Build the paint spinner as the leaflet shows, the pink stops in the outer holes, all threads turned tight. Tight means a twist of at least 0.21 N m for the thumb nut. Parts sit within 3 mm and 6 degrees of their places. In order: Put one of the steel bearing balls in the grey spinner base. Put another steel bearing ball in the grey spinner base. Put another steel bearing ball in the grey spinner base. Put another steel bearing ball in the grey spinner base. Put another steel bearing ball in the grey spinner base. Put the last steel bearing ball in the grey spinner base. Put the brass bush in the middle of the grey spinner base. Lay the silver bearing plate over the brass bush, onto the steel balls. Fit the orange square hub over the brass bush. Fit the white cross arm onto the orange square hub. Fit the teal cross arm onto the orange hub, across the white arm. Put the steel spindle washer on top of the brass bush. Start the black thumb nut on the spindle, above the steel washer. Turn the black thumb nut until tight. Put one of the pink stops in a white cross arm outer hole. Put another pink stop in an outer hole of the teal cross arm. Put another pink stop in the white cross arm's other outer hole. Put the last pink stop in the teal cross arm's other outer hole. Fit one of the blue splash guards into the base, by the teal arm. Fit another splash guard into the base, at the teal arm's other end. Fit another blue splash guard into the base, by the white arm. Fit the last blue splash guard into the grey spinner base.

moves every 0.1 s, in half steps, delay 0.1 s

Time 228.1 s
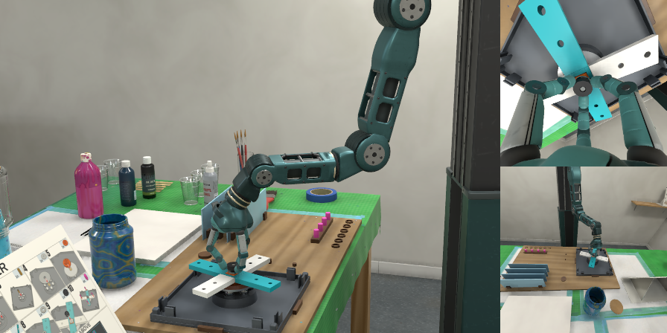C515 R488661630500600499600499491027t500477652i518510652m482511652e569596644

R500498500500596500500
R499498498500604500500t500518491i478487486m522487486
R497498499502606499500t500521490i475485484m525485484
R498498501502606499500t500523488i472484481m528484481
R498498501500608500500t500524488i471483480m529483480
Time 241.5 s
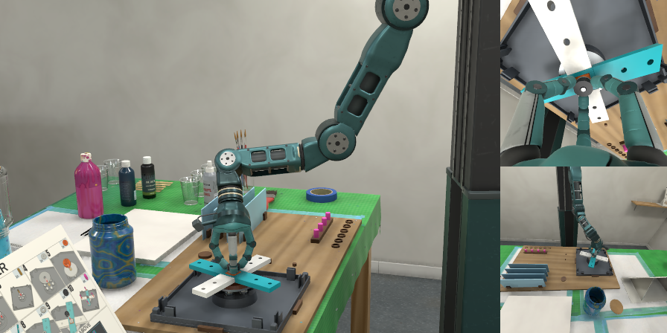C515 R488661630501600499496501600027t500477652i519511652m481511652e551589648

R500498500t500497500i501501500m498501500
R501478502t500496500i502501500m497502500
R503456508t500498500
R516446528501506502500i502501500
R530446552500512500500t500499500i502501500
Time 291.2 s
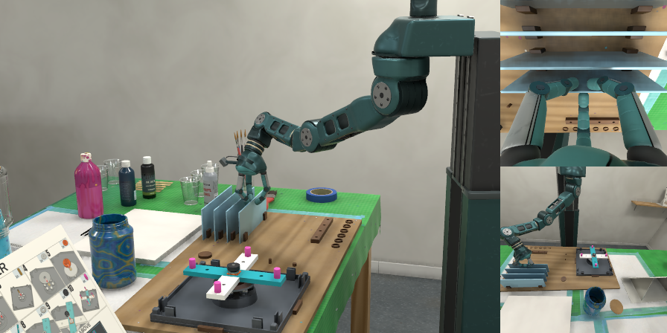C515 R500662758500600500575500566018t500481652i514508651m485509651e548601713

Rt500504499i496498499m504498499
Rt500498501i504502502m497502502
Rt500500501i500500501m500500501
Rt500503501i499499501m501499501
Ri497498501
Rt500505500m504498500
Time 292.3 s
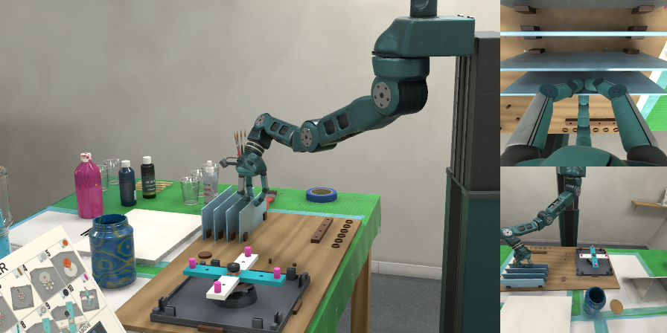C515 R500662758500600500575500566006t500490653i509505653m489507653e548601713

Rt500507496i491495494m510494495
Rt500513491i483490487m520489488
Rt500517487i476486482m526485482
Ri478487483m524486483
Rt500517489m524486483
hold
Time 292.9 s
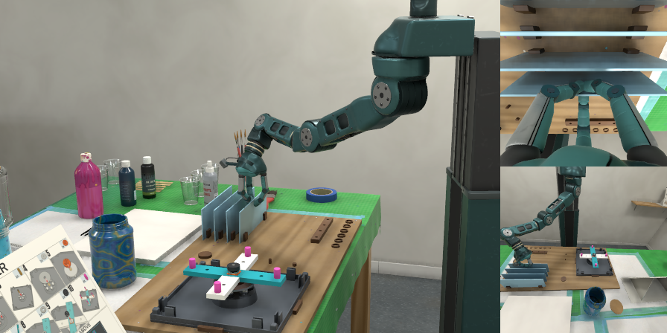C515 R500662758500600500575500566000t500494651i506503651m490506652e548601713

hold
R500496500
R500484500e499480503
R500466500e499462503
R500450500e500452500
R501444497e500456500
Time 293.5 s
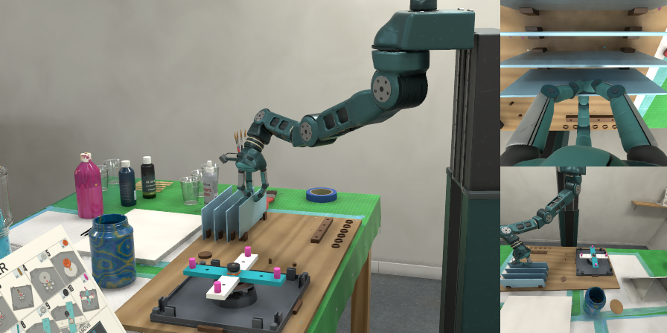C515 R500657758500600500575500566000t500494651i506503651m490506652e548597714

R499444498e500454500
R500450500e500454500
R500454500e501454502
R502464499e501454502
R502480499e498466504
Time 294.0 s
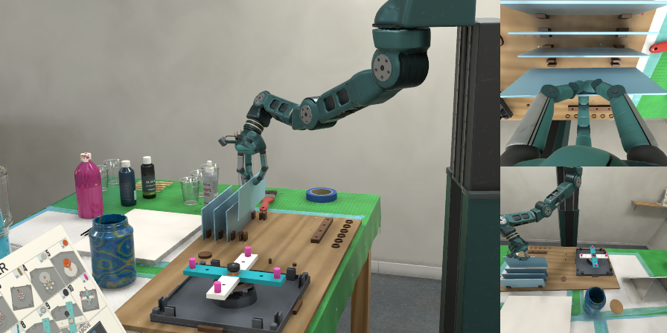C515 R499644758500600500575500566000t500494651i506503651m490506652e548585713

hold
hold
hold
hold
R499496496
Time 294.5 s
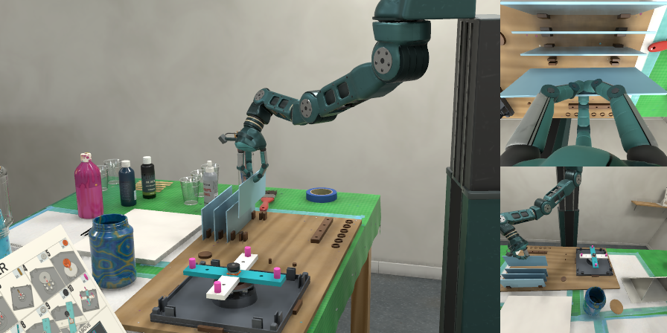C515 R500643758500600500575500566000t500494651i506503651m490506652e548580714

R500496478
R501496456498502501500
R503494430
R503492411500502500500
R504490398501502502500
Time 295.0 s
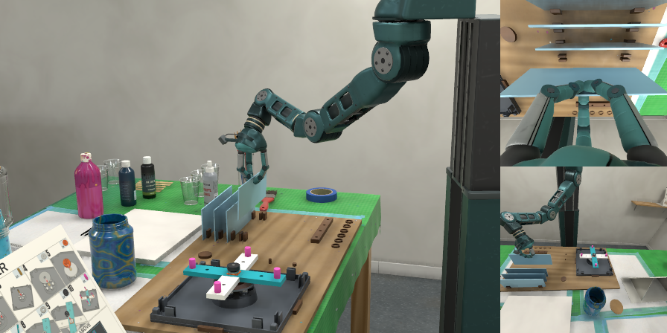C515 R500642747499600500576501565000t500494651i506503651m490506652e550592706

R503488394499504503500
R503488391
R505490393498502501500
R505490393499502503500
R503490391498504504500
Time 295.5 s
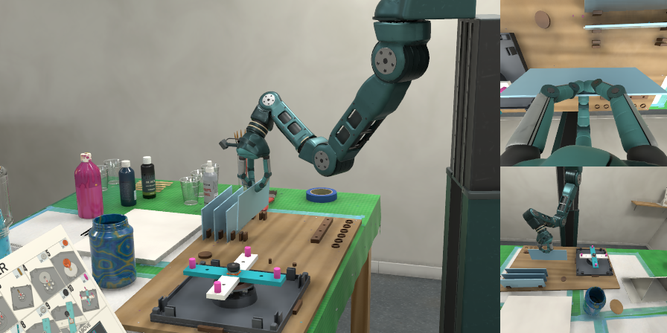C515 R501639718498600500577502563000t500494651i506503651m490506652e554611688

R503488391
R505486393498502501500
R509484395498502501500
R510484394497502502500
R515484393
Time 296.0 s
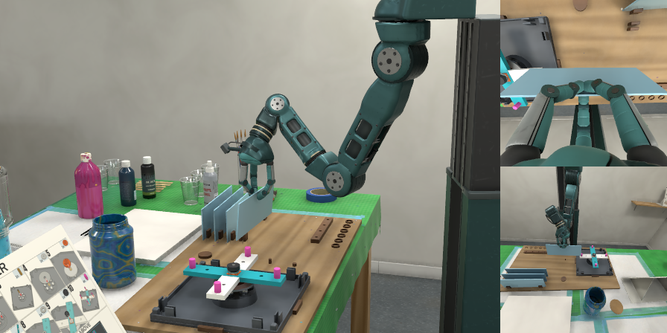C515 R503636689495600499579504561000t500494651i506503651m490506652e559620671

R516484392
R517486394497498499500
R520486394
R521484396497498499500
R521484396497498499500
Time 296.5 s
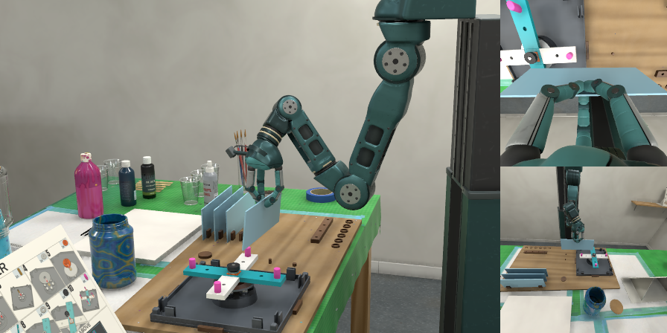C515 R507632661495600498578505562000t500494651i506503651m490506652e565624658

R523484395497498499500
R524484397496498498500
R526490403498496497500
R527500412499496496500
R525520427500496493500
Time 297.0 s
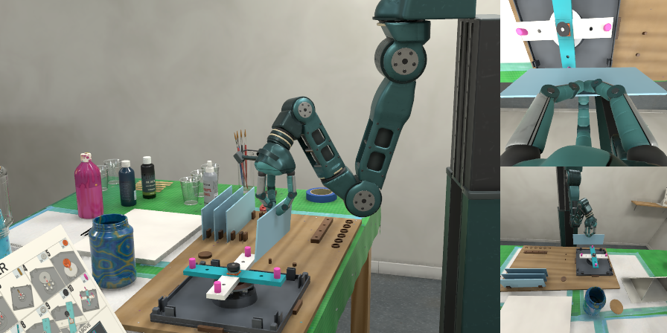C515 R514629634497600497577505564000t500494651i506503651m490506652e567625649

R524538443502498492500
R520562458502498492500
R516580467501498494500
R511576478499498496500
R509558484501498497500
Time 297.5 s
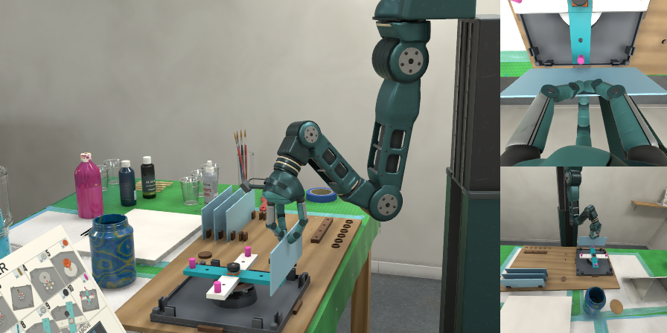C515 R519641621503600499576499565000t500494651i506503651m490506652e578627646

R504532492
hold
hold
hold
R500500500
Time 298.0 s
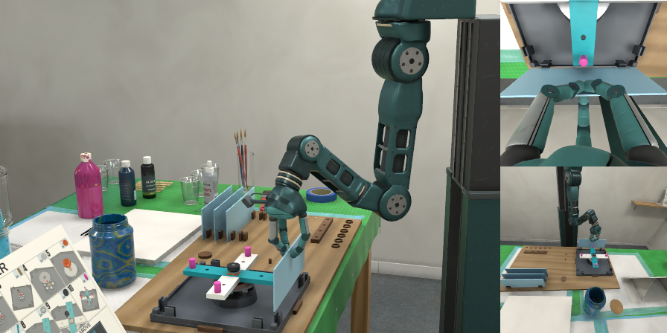C515 R520649619504600499575497566000t500494651i506503651m490506652e583628647

R499500498502500499500
R499502498
R499506498
R500510500
R501512502
R501510502
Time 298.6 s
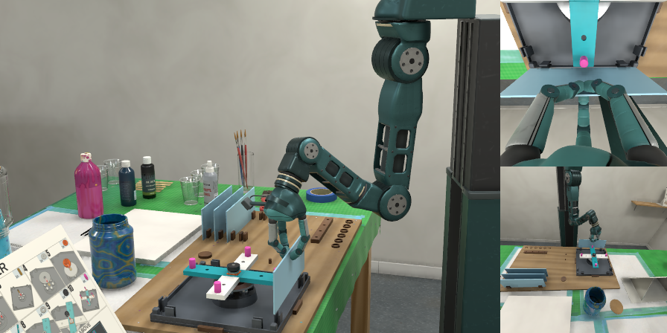C515 R520650619505600500575497566000t500494651i506503651m490506652e584628647

R500510500
R499510498
R500512500
R500510500
R500510500
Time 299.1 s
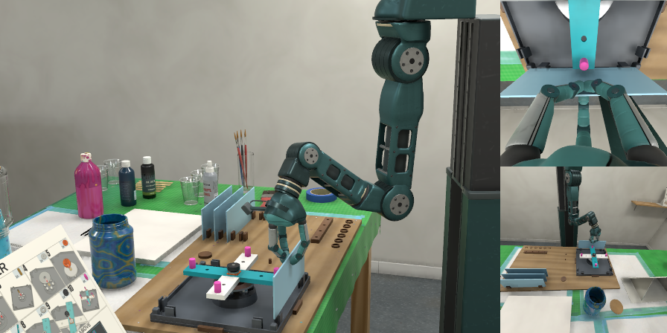C515 R520654619505600500575497566000t500494651i506503651m490506652e585628647

R500510500
R501512502
R500510500
R500510500
R500510500
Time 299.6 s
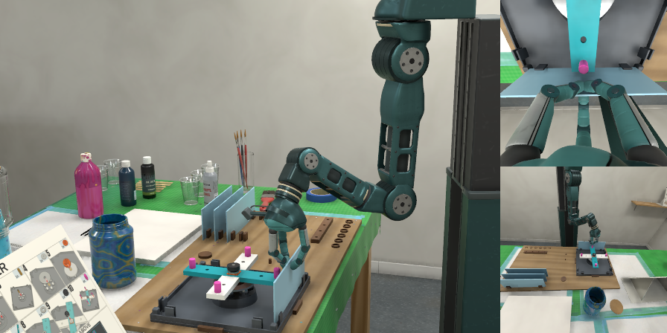C515 R520657619505600500575497566000t500494651i506503651m490506652e587628648

R500510500
R500510500
R500512500
R500510500
hold
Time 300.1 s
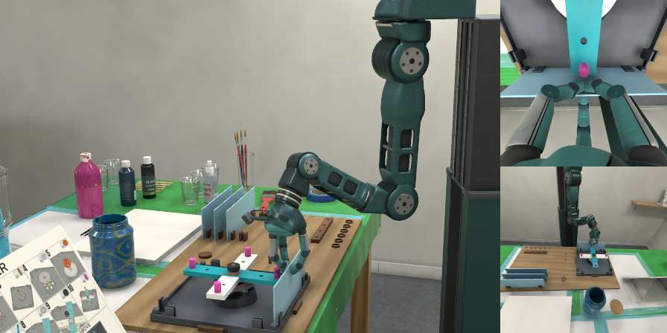C515 R520660619505600500575497566000t500494651i506503651m490506652e588628648

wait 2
R500500500t500510494i486492491m515491491
R500502500t500502499i498499499m503498499
Rt500499500i501500500m499500500
Rt500499500i501501500m499501500
Rt500498499i502501499m499501499
R500498500t500498499m499501499
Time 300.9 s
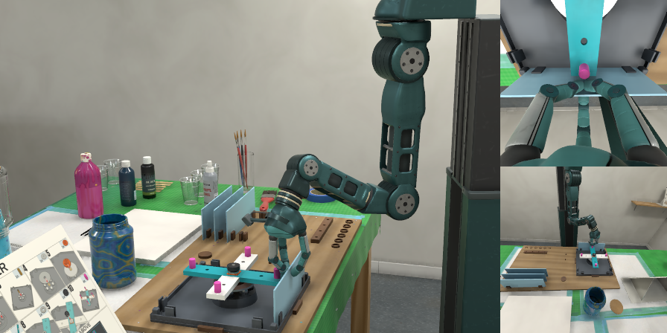C515 R520661619505600500575497566005t500491652i508504651m487507653e589628648

R501478502t500492500i507504500m494503499
R501454504t500491501i508504501m494504500
R499440520500502500500m496502500
R496436541502506499500m500500501
R495446571502508499500i502501501
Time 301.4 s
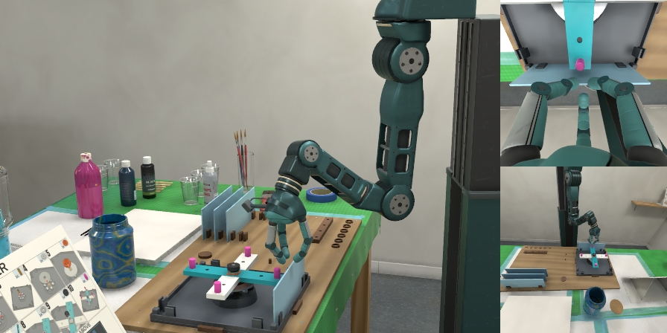C515 R520653621504600500575497566020t500483652i515508651m482510652e585628648

R495460593500510500500
R496474604501512502500
R495482610501512502500
R494488608501512502500
R494490608502512499500
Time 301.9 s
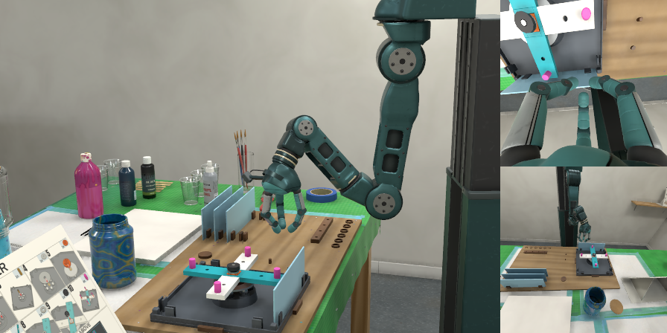C515 R519642645503600499581498558021t500482652i516509652m483510653e581628649

R494494608502512499500
R493498611503512501500
R495500610503510501500
R495500610501510502500
R495502610501510502500
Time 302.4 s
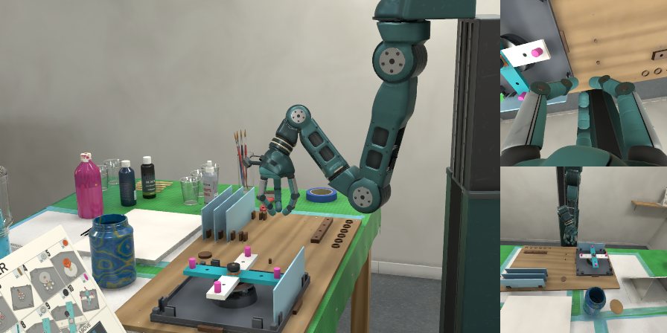C515 R517641677503600499588498548021t500482652i516509652m483510653e574626657

R495504610503508501500
R494506608503506501500
R494506608
R497508609501498502500
R497508609501494502500
